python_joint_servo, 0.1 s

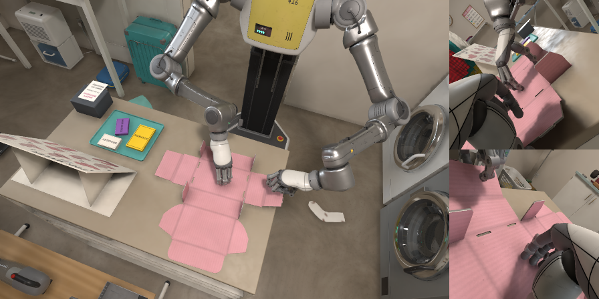R joints 41 31 -62 105 23 -67 49, 613 -24 18, 1 0 -100, 88 48 1, 80, tips 11 2 134, 25 98 136, 6 98 135, -11 100 131. L joints 36 47 -36 94 96 -60 -62, 634 189 43, 15 -24 -96, -2 97 -24, 27, tips 15 -20 123, 17 -80 124, 7 -47 80, -11 -43 72. Torso joints 763. Base. Camera 1080 91 896, -53 -14 -84, -32 94 5
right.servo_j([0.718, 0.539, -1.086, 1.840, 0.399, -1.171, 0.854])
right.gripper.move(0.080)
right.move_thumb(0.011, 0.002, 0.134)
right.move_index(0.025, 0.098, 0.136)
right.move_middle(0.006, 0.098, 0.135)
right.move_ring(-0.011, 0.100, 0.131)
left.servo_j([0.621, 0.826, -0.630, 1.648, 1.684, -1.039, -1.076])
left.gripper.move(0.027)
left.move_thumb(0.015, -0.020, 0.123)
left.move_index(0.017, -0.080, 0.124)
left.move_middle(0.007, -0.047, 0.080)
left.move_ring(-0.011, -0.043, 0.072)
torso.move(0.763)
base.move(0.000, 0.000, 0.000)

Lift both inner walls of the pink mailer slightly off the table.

right.servo_j([0.708, 0.535, -1.093, 1.823, 0.394, -1.156, 0.852])
right.gripper.move(0.065)
right.move_thumb(0.011, 0.006, 0.134)
right.move_index(0.025, 0.097, 0.136)
right.move_middle(0.006, 0.098, 0.136)
left.servo_j([0.642, 0.826, -0.633, 1.677, 1.671, -1.042, -1.026])
left.gripper.move(0.025)
left.move_thumb(0.016, -0.023, 0.122)
left.move_ring(-0.011, -0.044, 0.071)
